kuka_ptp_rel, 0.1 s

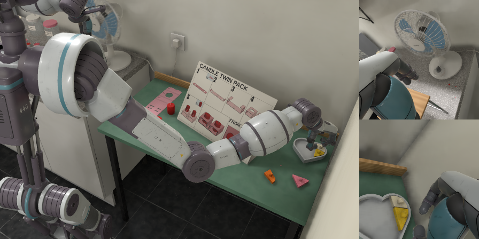R joints 18 39 54 72 9 -69 3, 363 -1011 879, -10 -8 -99, 49 -87 2, 12, tips 24 34 133, 26 80 135, 9 54 92. L joints 109 29 -87 132 68 -115 125, 503 10 1187, 0 0 -100, -88 -48 0, 119, tips 21 14 152, 30 -130 154, 6 -130 154. Torso joints 540. Base. Camera -720 -657 1911, 73 16 -66, 21 -98 -1

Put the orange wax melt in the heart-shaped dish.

R: PTP_REL {A1 -1.06, A2 -0.78, A3 1.27, A4 4.02, A5 -0.76, A6 -3.40, A7 1.31}
R: GRIP(10.5)
R: SET_index({index_x 0.0, index_y 0.6, index_z 1.1})
